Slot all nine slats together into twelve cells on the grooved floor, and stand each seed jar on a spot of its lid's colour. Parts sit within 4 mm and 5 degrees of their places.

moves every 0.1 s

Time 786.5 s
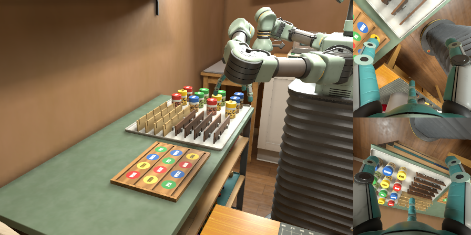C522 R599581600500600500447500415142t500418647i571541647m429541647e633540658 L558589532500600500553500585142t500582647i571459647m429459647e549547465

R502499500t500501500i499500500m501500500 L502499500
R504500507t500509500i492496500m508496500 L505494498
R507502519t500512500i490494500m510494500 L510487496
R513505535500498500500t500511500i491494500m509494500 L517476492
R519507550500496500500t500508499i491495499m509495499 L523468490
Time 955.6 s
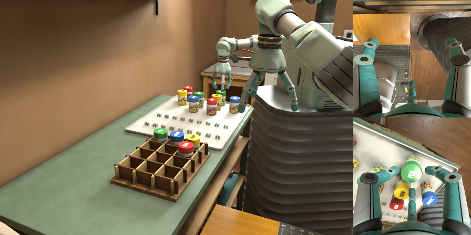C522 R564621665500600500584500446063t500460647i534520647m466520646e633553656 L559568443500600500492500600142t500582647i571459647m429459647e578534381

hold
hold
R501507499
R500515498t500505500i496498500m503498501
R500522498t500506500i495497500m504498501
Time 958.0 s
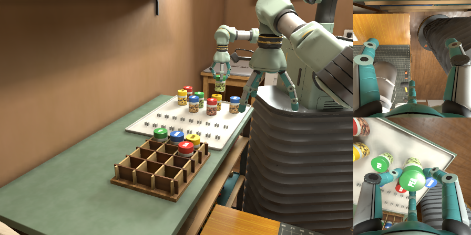C522 R559603655499600500584501446048t500469646i528518646m473517646e631550656 L559568443500600500492500600142t500582647i571459647m429459647e579534381

R471482430e457504505
R469494426t500533484i461473473e448507504
R469498425e439509502
R470498425
R470498424
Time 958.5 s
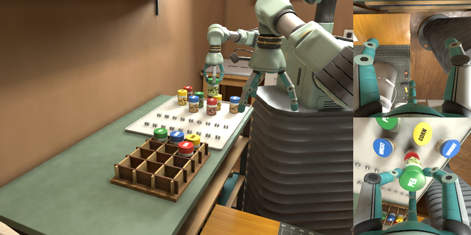C522 R545601623500600501584500446048t500468646i528517646m473517646e608553657 L559568443500600500492500600142t500582647i571459647m429459647e578534381

R470498424
R469498424
R469498425
R469498425
R470498425
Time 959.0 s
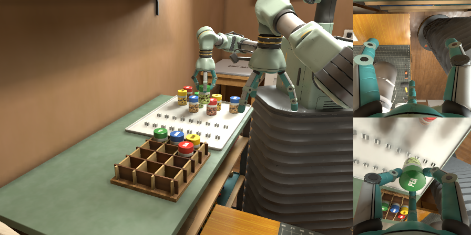C522 R531601589500600501584500446048t500468646i528517646m473517646e573556647 L559568443500600500492500600142t500582647i571459647m429459647e579534381

R470497425
R470498425
R469498425
R470498425
R470498426
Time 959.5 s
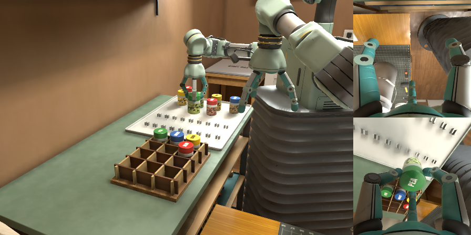C522 R516601556500600501584500446048t500468646i529517646m473517646e543558622 L559568443500600500492500600142t500582647i571459647m429459647e579534381

R470498426
R469498426
R470498426
R469498426
R469498426i461473472m537475474
